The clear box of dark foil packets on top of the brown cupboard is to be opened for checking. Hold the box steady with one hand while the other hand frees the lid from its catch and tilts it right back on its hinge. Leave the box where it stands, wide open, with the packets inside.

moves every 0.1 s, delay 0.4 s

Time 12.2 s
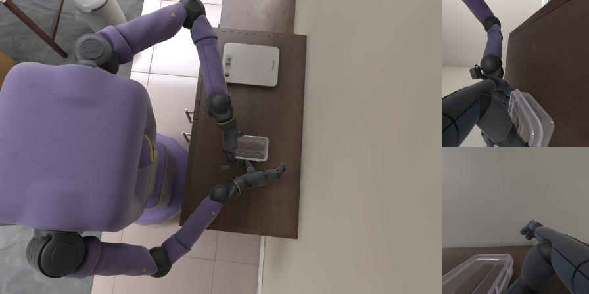C578 R534741285540553575590464478083t516469590i526613592m507613592e445729203 L513740295560578481524505597083t515520600i526419607m507419607e473683393

R499498505t504499501 L499499499496501500500
L499498498494501500500
L499497498493501501500
Rt505500500 L499497498492501501500t504477506
L498497498490501501500
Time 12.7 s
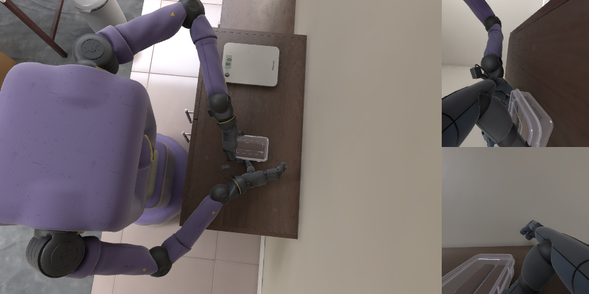C578 R534741286540553575591464478083t515469590i526613592m507613592e445729203 L513739296560577480523506597083t514518601i526418607m507418607e472684393

L498497498488501501500
L498497499487501501500
Rt505500500 L498497499487501502500t505477506
Rt506500500 L498497499486501502500
L498498500485501501500
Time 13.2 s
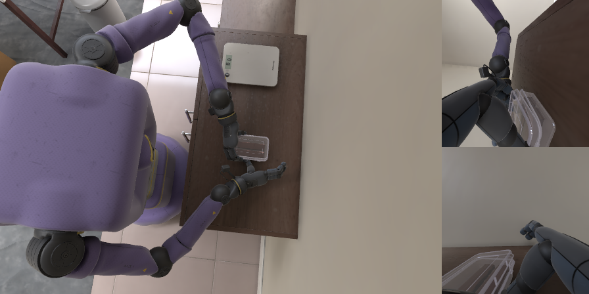C578 R534741286539554575591464478083t515469590i526613592m507613592e445729203 L513738296559575470523519595083t513519600i526418607m507418607e470685396

L498498500484502501500
Rt506500500 L498499500484502502500t507478505i500528496
Rt507500500 L498500499486502502500
L497501498488502501500
L497501497491501501500t508481505
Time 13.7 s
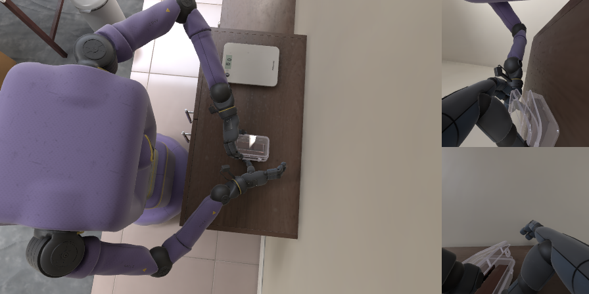C578 R534741286539554575591464478083t515469590i526613592m507613592e445729203 L513735298558567454522541588083t512518601i526417607m507417607e466687400

R499498504
L497503494497502500500t510482504i499530496
Rt507500500
Rt507500501 Lt511485504i499529497m500519499
R499498502 L497501494t510490503i499526498m500518499
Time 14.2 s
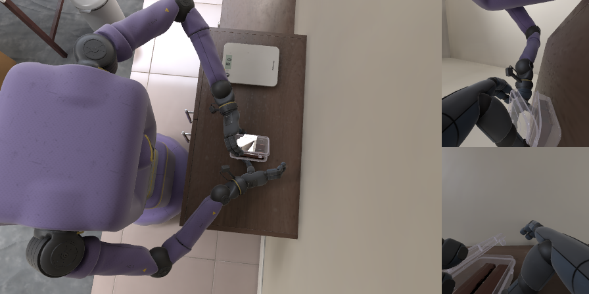C578 R534741286539554575591464479083t516469590i526613592m507613592e445729202 L513733299557559443521556580083t511517601i526416607m507416607e464688402

R499498500 L497500494t509492502i499524498m500516499
R499498498 L497500494t508493502i499522499
R498497495t506500500 L497500495t507494502i499520499m500514500
R498496490 Lt505494502i499518499
R497494486 Li499518499
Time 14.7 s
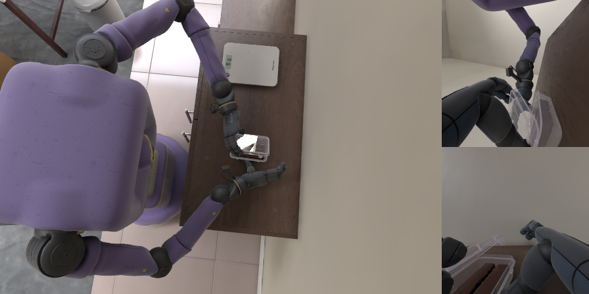C578 R534741285539554575591464479083t517469590i526613592m507613592e445729202 L513733299557559443522556580083t513517601i526416607m507416607e464688402

R496489488t500499500e501494486 Lt504494503i499517500m500513500
R494484493t495500500 Lt504494503i499517500m500512500
R495480500 Li499516499
R496481505t496500499 Li499515499
R497487511 Li499515499
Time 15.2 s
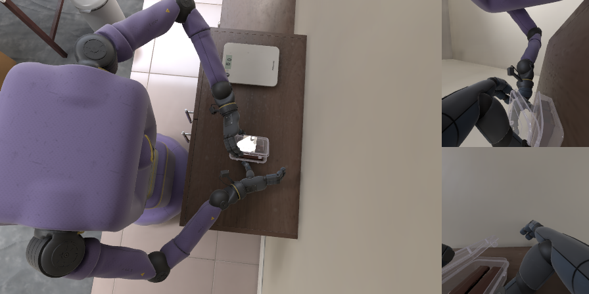C578 R533740281540553575590464477083t523469590i526613592m507613592e444729199 L513732298556558441523557579083t515520599i526417607m507417607e464688401

R497493514t499500500
R498497509 Li499515499
Li499515499
Li499515499
Lt504493503i499515499
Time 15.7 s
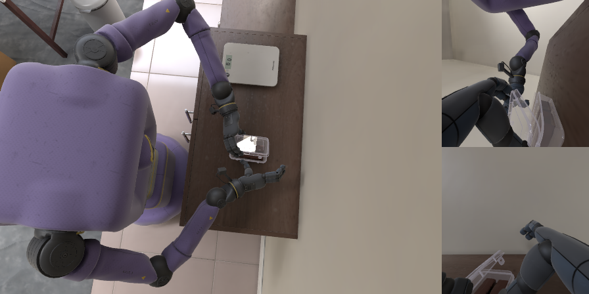C578 R531732283540553575590464477083t518469590i526613592m507613592e446726196 L513732298556558441523558578083t515521599i526418607m507418607e464688401

hold
R499499500
R499501503
R500504505
R500506503
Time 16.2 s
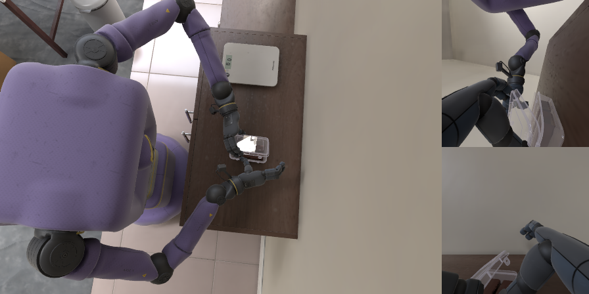C578 R531731285540553575590464477083t517469590i526613592m507613592e446726198 L513732298556558441523558578083t515521598i526418607m507418607e464688401

R499506501
R499505500
R499505500
R499504499t496500499
L499502501
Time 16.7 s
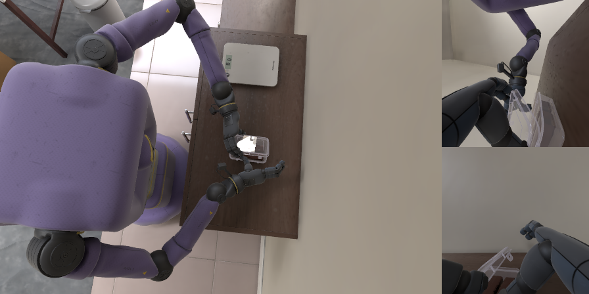C578 R531734286540553575590464477083t519469590i526613592m507613592e446727200 L513732298556558441523558578083t515522598i526418607m507418607e465688401

Rt493500499
Rt494499499
Rt493499499
hold
R499500498t493499499
R499494498t492499499
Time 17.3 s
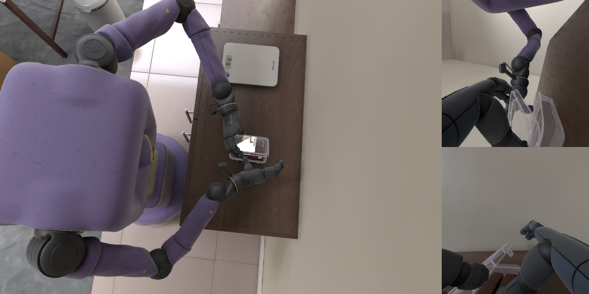C578 R531735287540553575591465477083t521470590i526613592m507613592e445728201 L513732298556558441523558578083t515522598i526418607m507418607e465688401

R499489497t492499499e506492494
R499492496t493499498e505493493
R499498495t495499499e501498496
R499503497t498499499
R499506498
R499507499t499499499
R499507500
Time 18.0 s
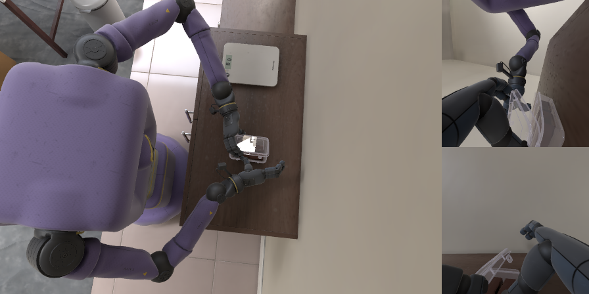C578 R531732286540553575590464477083t514469590i526613592m507613592e447726199 L513732298556558441523558578083t515522598i526418607m507418607e464688401

R499506500
hold
hold
Rt493499498
Rt492499498
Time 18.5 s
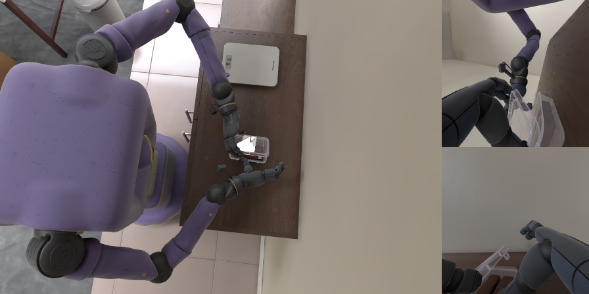C578 R531734285539553575591465477083t519469590i526613592m507613592e446727199 L513732298556558441523558578083t515522598i526418607m507418607e464688401

Rt491499498
Lt502498502i500501500m500501500
Rt491499498 Lt496503498i500501500m500501500
Lt495503498i500501500m500501500
Rt491499498 L499502500t495502498i500502500m500502500
Rt490499498 Lt498501499
Lt499501499
Lt495500499i500502500m500502500
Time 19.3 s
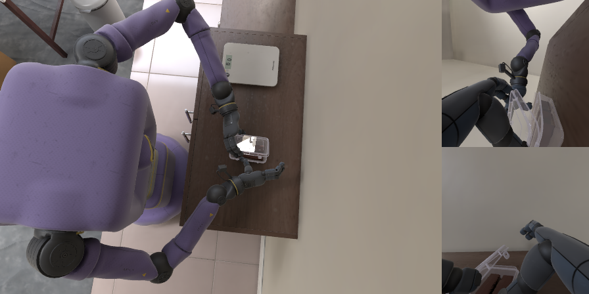C578 R531734285539553575591465477083t519469590i526613592m507613592e446727199 L513732298556558441523558578083t512523597i526416607m507416607e464688401

hold
Rt492499498 Lt499500500
Rt491499498 Lt502500501i500501500m500501500
Lt502499501
Lt502500501
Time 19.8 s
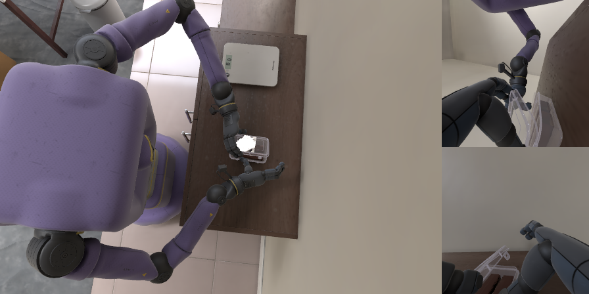C578 R531734285539553575591466477083t518469590i526613592m507613592e446727199 L513733298556558441523558578083t504525595i526416606m507416606e465688401

Li500501500m500501500
Rt491498498 Lt507502500
L499497502500500501500t509504498i500501500m500501500
Rt490498497 L499495503499501501500t509504498i500501500m500501500
Rt492499497 L500492505499501501500t507502499
Rt490499497 L500490508499501502500t507499500i500501500m500501500
Rt489499497 L500489510499502502500
Rt487499497 L501489512498502502500t504500500i500501500m500501500
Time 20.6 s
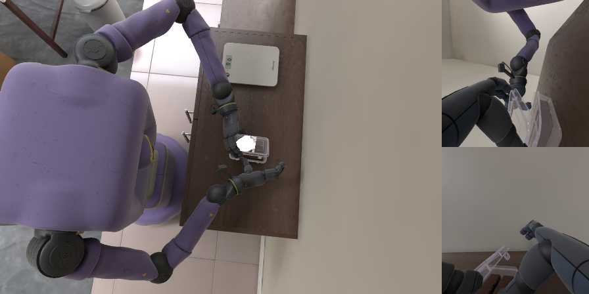C578 R531734285539553575591466477083t518469591i526613592m507613592e446727199 L513732298556558441522558578083t511525597i526414606m507414606e464688401

Rt488499497 L501490513498502503500t501501499i500501500m500501500
Rt487499496 L501491514499502503500t499501499i500501500m500501500
Rt489499496 L501492514499502502500t499501500i500501500m500501500
L501494515498502502500
Rt489499496 L500495515498503503500i500501500m500501500
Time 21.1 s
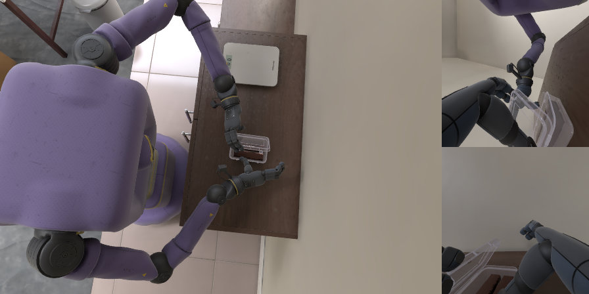C578 R531734285539553575591466477083t517469591i526613592m507613592e446726199 L514728303552558438522561576083t521526596i526413606m507413606e464681403

Rt491499497 L500496515499503502500t500499500
L501498515499502502500i500501500m500501500
Rt493499498 L502499515499502502500
Rt494498498 L502500512499502502500i500501500m500501500
L501500509t500501500
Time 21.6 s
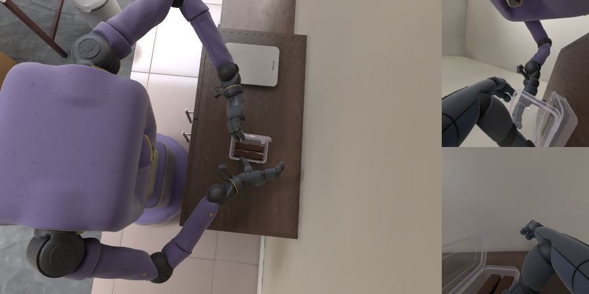C578 R531734285539553576591466477083t515469589i526613592m507613592e446726199 L514724310546559434522565573083t520527596i526412605m507412605e462675406

Rt494498498 Li500501500m500501500
Rt491499498 L500499501
hold
hold
Lt501500500i500501500m500501500
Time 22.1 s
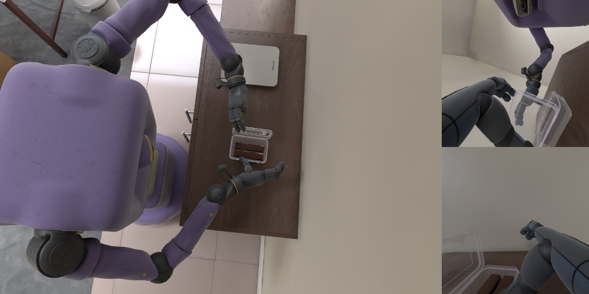C578 R531734285539553575591466477083t517469590i526613592m507613592e446726199 L515723318542558431522568570083t520526596i526411605m507411605e460673408

Rt492498498 Lt501493504i500501500m500501500
Lt500485508i500501500m500501500
Rt491499498 Lt498483507i500501500m500501500
Rt489499497 Lt497479506i500501500m500501500
Lt498469505i500500501m500500501
Rt490499498 Lt499469503i500500501m500500501
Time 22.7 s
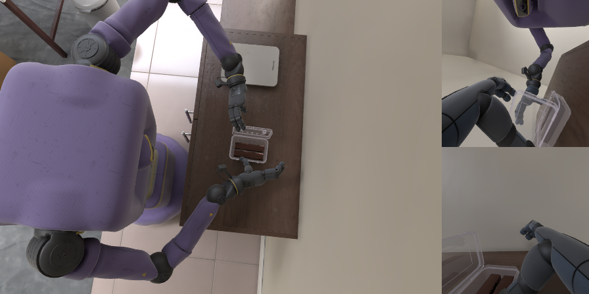C578 R531734285539553575591466477083t518469590i526613592m507613592e446727199 L515723318542558431522568570083t521523598i526410605m507410605e460673408

Rt490499497 Lt501472501i500501500m500501500
Lt502481499i500501500m500501500
R499505500 Lt501488498
hold
Rt492498498 Lt500497499
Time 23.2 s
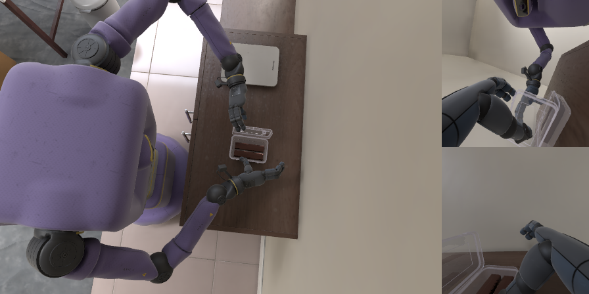C578 R531734285539553575591466477083t517469590i526613592m507613592e446726199 L515723318542558431522568570060t518485608i526409605m507409605e460673408

Li500492499m500492499
Li500483494m500483494
Rt490499497 Li500481493m500481493
Rt491499497 L499499499i500483492m500483492
Rt490499497 Li500491496m500491496
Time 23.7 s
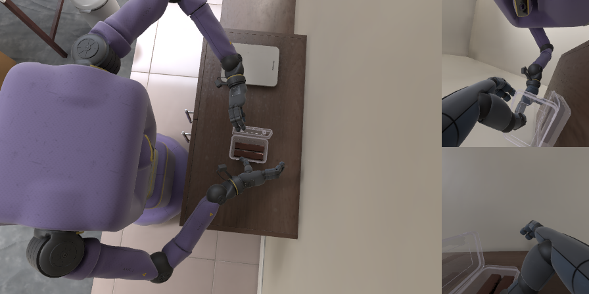C578 R531734285539553575591466477083t517469590i526613592m507613592e446726199 L515723318542559431522568570046t520470606i526408605m507408605e460673408

Li500495499m500495499
Li500497500m500497500
Li500497499m500497499
Li500496498m500496498
Rt492498498
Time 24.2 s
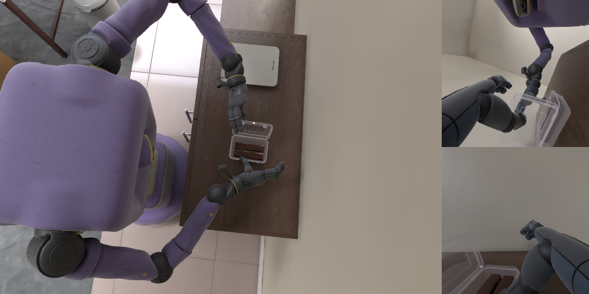C578 R531734285539553575591466477083t517469589i526613592m507613592e446726199 L515723318542559431522567571068t520469606i526386597m507386597e460673408

hold
Rt492499498
Rt490499498
L499499500
Rt491499497 L500501503501500501500t500499499
Rt494499497 L500504506502501501500t500498499
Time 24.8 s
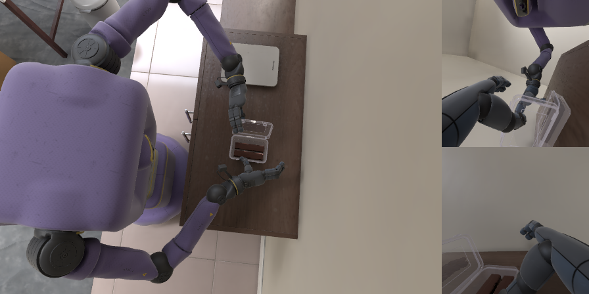C578 R531734285539553575591466477083t518469590i526613592m507613592e446726199 L515723318542559431522567571073t520469606i526381595m507381595e460673408

Rt490499497 L500506508504501501500
L500509509506501501500t501498499e500502500
Rt488499497 L501511509507501501500e500502500
Rt489499498 L500513509508501501500e501501499
Rt490499498 L500513506508502501500e502501498
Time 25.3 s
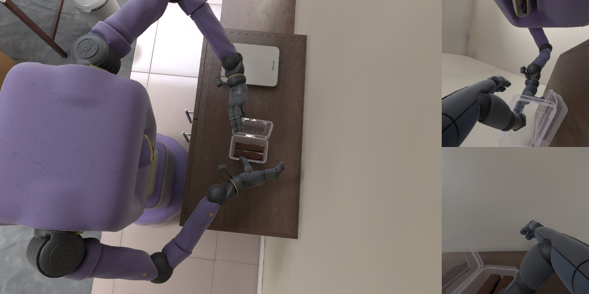C578 R531734285539553575591466477083t518469590i526613592m507613592e446726199 L516725319541560432522567571072t520469605i526381595m507381595e460673408

Rt490499498 L500514505508501501500
L500514504509501501500
Rt490499498 L500513505508501501500e504502497
Rt491499498 L500509509505501500500t500501501
L500504514502500500500
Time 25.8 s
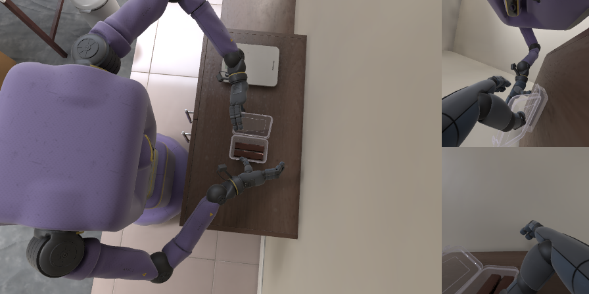C578 R531734285539553575591466477083t517469590i526613592m507613592e446726199 L516732324539569439523557579070t521466604i526381595m507381595e460673408

L500497515
Rt490499498 L499493514
L499494508
hold
hold
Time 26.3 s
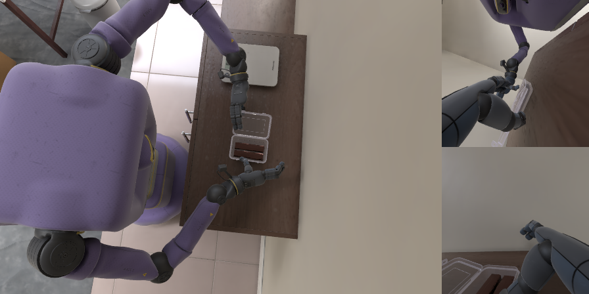C578 R531734285539553575591466477083t517469590i526613592m507613592e446727199 L517738329537576447523548585071t521467605i526381595m507381595e460673408

R499499499t492499498 L497492502t497519502i500521510m500521510
R498492498 L495483505t496539500i500528512m500528512e489498508
R497484494t494498499 L491474508500500499500i500525509e481496513
R495478488t497498499 L486468510501499498500i500515503m500515503e474494516
R490477478t505499500 L482465508502498496500t499510499e471494516
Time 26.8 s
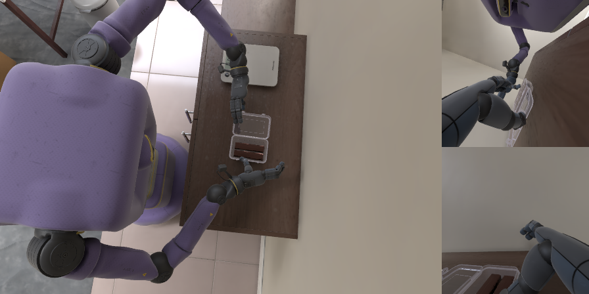C578 R531734285539553575591466477083t517469590i526613592m507613592e446727199 L517737333537576447523548585071t521468605i526381595m507381595e458672409

R485479470t507499499 L478467506502497494500
R484481466t506499500 L476469504503497493500
R484483466e489486465 L476471503503497493500
R487486472 L480476503502497494500
R491490481 L486482502502498495500
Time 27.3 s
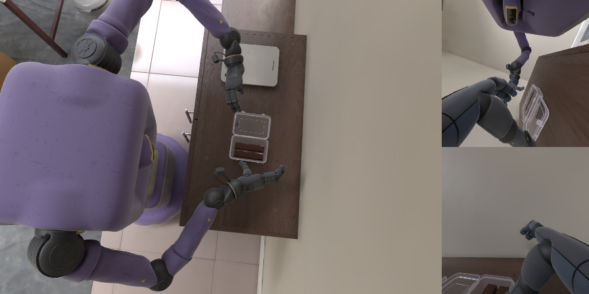C578 R529726280540553575590464477083t511470590i526613592m507613592e446723192 L511723338541575448523546586079t517506606i526411606m507411606e446670417

R495495490 L492490501
L497496500
hold
R499499500
hold
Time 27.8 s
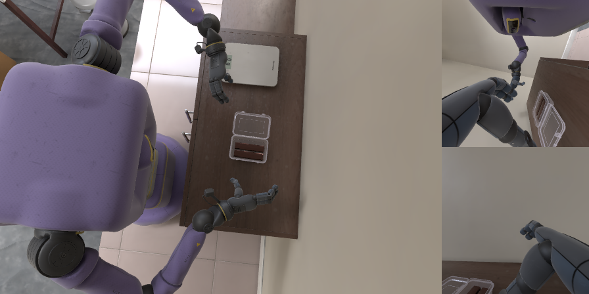C578 R522718264540553575590464477083t517469590i526613592m507613592e440717176 L501709340553572455524539589080t516507605i526412606m507412606e428671424

hold
hold
hold
hold
hold
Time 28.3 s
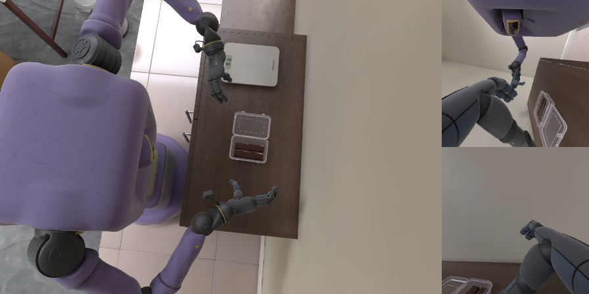C578 R521718264540553575590464477083t517469590i526613592m507613592e440717176 L500708341553572455524539589080t516507605i526412606m507412606e427671424

hold
hold
hold
hold
hold
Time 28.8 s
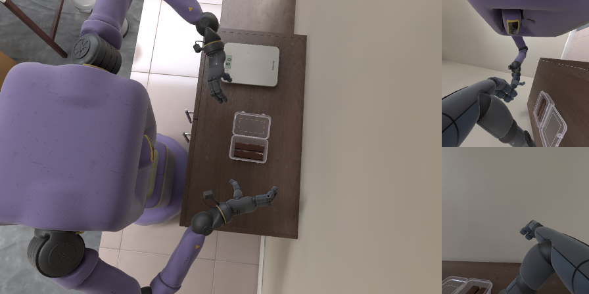C578 R521718264540553575590464477083t517469590i526613592m507613592e440717176 L500708341553572455524539589080t516507605i526412606m507412606e428671424

hold
L499499499500499500500
done
